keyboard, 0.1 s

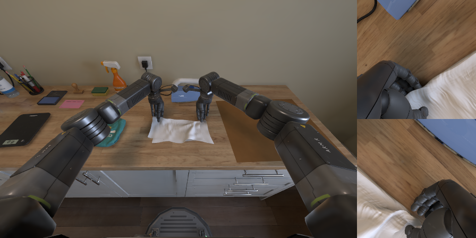R 121 542 492, 4 85 -53, -6 53 85, 26, tips 15 27 124, 21 67 125, 4 67 125, -12 68 122, -28 70 109. L -104 543 492, -4 85 -53, -6 -53 -85, 26, tips 15 -26 124, 21 -67 125, 4 -68 126, -12 -68 122, -27 -70 109. Base. Head 0 48. Camera 1480, 0 74 67, 100 0 0

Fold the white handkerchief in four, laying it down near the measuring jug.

R> d1 w2 thumb 0 -1 0 index 0 2 -1 middle 0 1 0 ring 0 1 0 little 0 1 0 L> r1 w2 thumb 0 1 0 index 0 -1 0 middle 0 -1 0 ring 0 -1 0 little 0 -1 0
